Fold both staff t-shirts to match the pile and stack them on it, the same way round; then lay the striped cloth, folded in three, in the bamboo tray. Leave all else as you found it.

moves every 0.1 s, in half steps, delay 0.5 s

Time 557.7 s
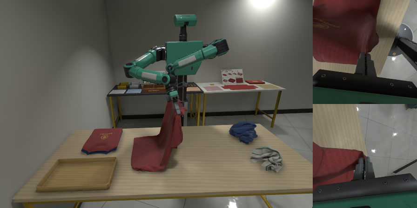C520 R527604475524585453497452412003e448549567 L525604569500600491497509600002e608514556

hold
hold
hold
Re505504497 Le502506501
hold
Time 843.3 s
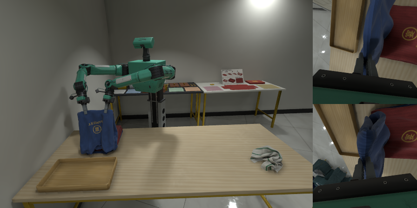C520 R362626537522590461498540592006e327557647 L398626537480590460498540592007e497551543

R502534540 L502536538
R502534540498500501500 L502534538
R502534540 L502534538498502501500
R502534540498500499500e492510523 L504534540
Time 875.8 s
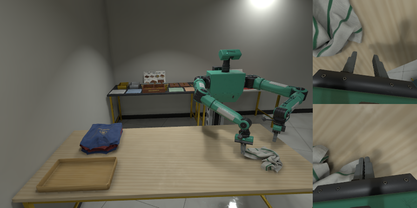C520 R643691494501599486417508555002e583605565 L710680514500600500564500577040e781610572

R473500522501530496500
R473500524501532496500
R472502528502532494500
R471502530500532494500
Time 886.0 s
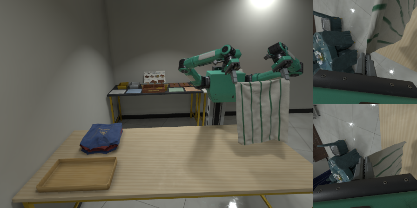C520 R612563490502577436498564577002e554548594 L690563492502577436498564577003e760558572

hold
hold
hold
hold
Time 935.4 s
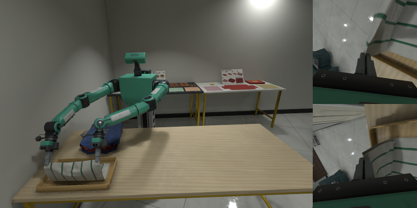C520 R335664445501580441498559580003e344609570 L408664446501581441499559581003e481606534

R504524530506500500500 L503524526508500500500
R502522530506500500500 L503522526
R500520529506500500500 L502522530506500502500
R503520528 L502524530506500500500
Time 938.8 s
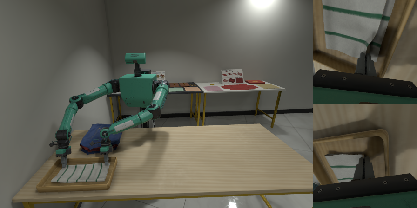C520 R334698479501594467498533594003e323617586 L407698480501594467498533594002e489621534

R503496505506500500500 L502498517506500500500
R503496505506500500500
L502496507502500501500
L503498503502500501500
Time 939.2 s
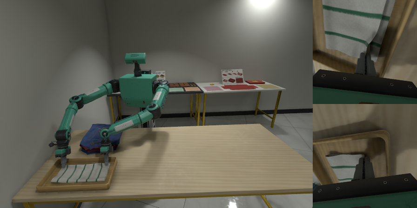C520 R333698478501594467498533594003e323617585 L407698480501594467498533594002e489621534

hold
hold
R501496502500500500516 L501496502500500500516
hold
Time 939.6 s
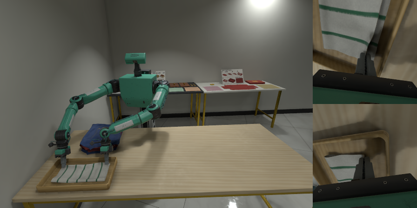C520 R333698479501596470498530596003e325617584 L406698482501595470498530595002e489622534

R502492501 L502494501
R503488503 L504490501
R503482503 L503482505502500501500
R502476507504500501500 L502476507504500501500
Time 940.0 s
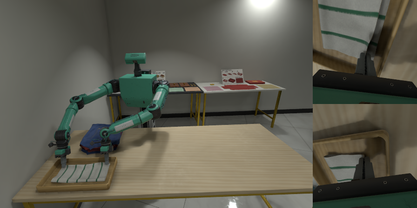C520 R333698479501596471498529596003e325617584 L407698482501596471498529596002e489622534

R502466507 L502466507504500501500
R504456507506500502500 L502458507504500499500
R502446507 L502448507504500499500
R504446507504500499500 L502448507504500501500
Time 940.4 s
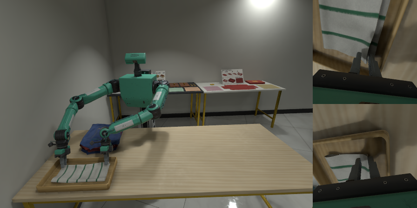C520 R333697479501596471498529596019e325616584 L407697482501596471498529596018e489621534

R502464507 L503464503
R503484503 L503486503502500501500
hold
hold
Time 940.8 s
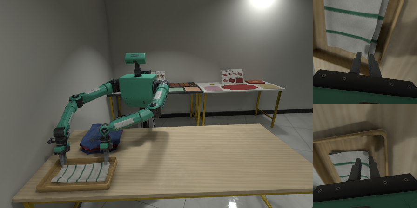C520 R333691479500596473498527596019e324613584 L407691483501596474498526596018e491618533

R503458505502500501540 L501460502502500501540
R502420507506500502540 L503420505504500499540e497460497
R502396507506500502540 L505396505504500499540e497446495
R504400509506498500538 L504400509506500500540e499448498
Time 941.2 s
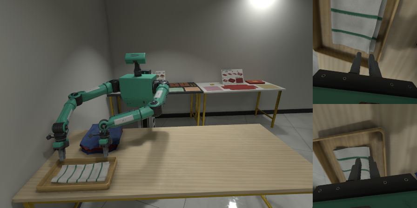C520 R333684480501597475498525597019e323609585 L407684484500597475498525597018e492615532

R501402511506500500500e505458495 L502404509506500500526
R501402511506500500500e510448494 L499402510506500500500e492458500
R503398511506500502500e510450494 L501400511506500502500e491458504
R505406514506500502500e514460493 L505408514506500500500
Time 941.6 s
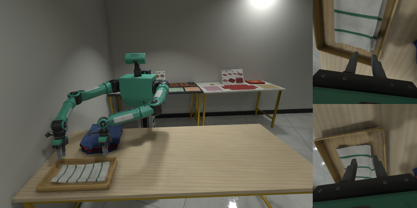C520 R333676480500597477498523597050e322605585 L406677484501597477498523597044e492611532

R503400511506500500500e517460492 L504400509506500500500
R503408513506500500500e519462491 L501412513
R502440509e515476490 L502440507504498501500
L503478505
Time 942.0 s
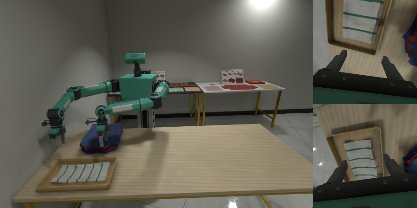C520 R333656482501598481498519598088e322595585 L406656485501598481498519598088e492600531

R504498501 L504498499500500500500
hold
hold
hold
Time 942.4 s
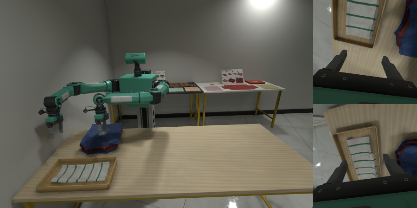C520 R333637484500599485498515599088e323586585 L406637487501599485498515599088e491591532

L503496503
R503496503 L505496503
R503498503
hold
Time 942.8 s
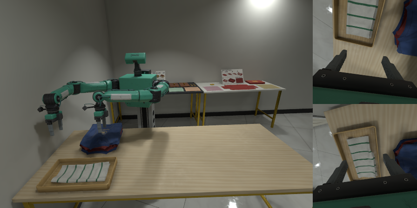C520 R333634484500599486498514599088e324585585 L406634487501599486498514599088e491590532

hold
hold
hold
hold
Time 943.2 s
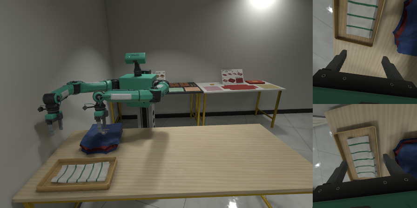C520 R333634484500599486498514599088e324584585 L406634487501599486498514599088e491589532

hold
hold
hold
hold
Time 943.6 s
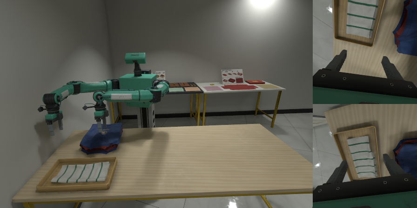C520 R333634484500599486498514599088e324585585 L407634487501599486498514599088e491589532

hold
hold
hold
hold
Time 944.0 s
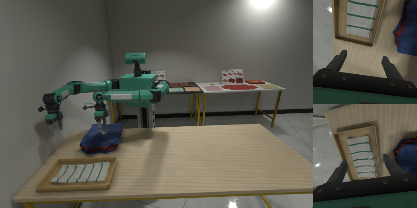C520 R333634484500599486498514599088e324585585 L407634487501599486498514599088e491589532

done
